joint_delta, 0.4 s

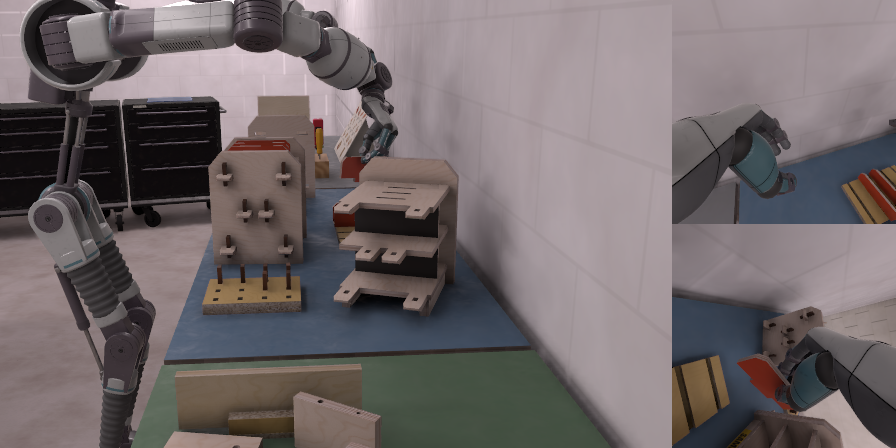R joints 110 16 -120 68 81 -108 96, 765 -186 243, -50 -26 -83, 49 -87 -2, 4, tips 21 45 153, 34 69 155, 9 70 154. L joints 129 60 -122 85 118 -38 22, 811 357 415, -1 -47 -88, -100 2 -1, 42, tips 21 -27 153, 34 -89 154, 9 -89 154. Torso joints 542. Base. Camera 549 -2011 565, 7 96 -26, 100 -8 -1

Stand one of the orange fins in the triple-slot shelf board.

R572573489618433549356496t501513496i499492498m500494497 L501500500501499500501501t500500500i500500500m500500501 B500500500
